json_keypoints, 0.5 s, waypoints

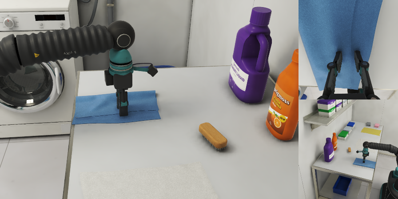R 163 -523 817, -1 0 -100, -99 -13 1, 30. Camera -672 -487 1396, 83 -12 -55, -13 -99 2
{"arm": {"points": [164.2, -523.2, 937.3, 187.2, -520.1, 817.0, 138.1, -526.7, 817.6]}}

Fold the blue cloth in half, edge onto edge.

{"arm": {"points": [171.4, -523.3, 936.0, 185.5, -521.0, 815.8, 154.2, -525.1, 816.2]}}
